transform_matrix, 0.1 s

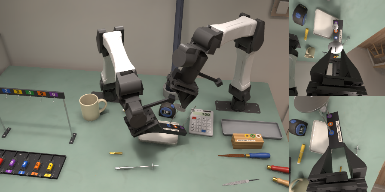R 348 -45 123, -14 36 -92, 92 40 1, 39. L 305 40 208, 19 -39 -90, 97 24 10, 30. Camera 1100 -8 891, -76 -9 -64, -12 99 0
right matrix: -0.371 0.918 -0.143 0.348 0.846 0.397 0.355 -0.045 0.383 0.011 -0.924 0.123; gripper: 0.039
left matrix: -0.175 0.966 0.187 0.305 0.889 0.237 -0.391 0.040 -0.422 0.098 -0.901 0.208; gripper: 0.030

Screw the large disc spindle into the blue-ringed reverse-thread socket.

right matrix: -0.371 0.918 -0.143 0.348 0.846 0.398 0.355 -0.045 0.383 0.011 -0.924 0.123; gripper: 0.029
left matrix: 0.215 0.960 0.178 0.304 0.915 -0.134 -0.381 0.041 -0.342 0.245 -0.907 0.204
